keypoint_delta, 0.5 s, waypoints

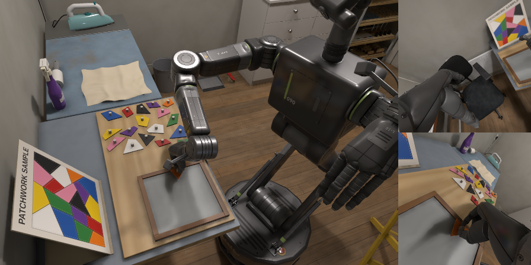R -38 768 592, 0 100 0, -58 0 81, 0, tips 15 36 125, 16 58 126, 6 44 66, -10 41 59, -22 41 54. L 292 423 311, 0 100 0, 80 0 60, 96, tips 15 12 123, 21 -106 124, 4 -106 125, -13 -107 122, -28 -104 102. Camera 819, 3 71 71, 100 -5 0

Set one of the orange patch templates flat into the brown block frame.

R501510501496501501502501495t502509498i501493498m500500500r500500500l501500500 L500500500
